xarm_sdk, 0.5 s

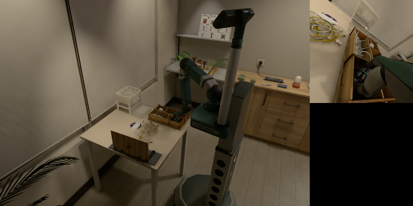R 409 -141 39, -3 1 -100, 91 -41 -3, 24, tips 15 27 124, 24 66 126, 7 66 125. Base. Camera -329 1239 1151, 50 -70 -51, -82 -58 0
arm.set_servo_cartesian([408.6, -141.4, 38.9, -178.2, 0.0, 65.6])
arm.set_gripper_position(214)
arm.move_thumb(15.1, 26.8, 124.5)
arm.move_index(24.2, 65.7, 125.8)
arm.move_middle(6.9, 66.3, 125.3)
base.move(0.0, 0.0, 0.0)

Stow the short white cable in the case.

arm.set_servo_cartesian([407.3, -139.7, 57.8, -178.2, 0.0, 65.6])
arm.set_gripper_position(262)
arm.move_thumb(15.1, 24.6, 124.6)
arm.move_index(23.3, 69.2, 125.2)
arm.move_middle(5.9, 69.3, 125.3)
base.move(0.1, 0.0, 0.0)
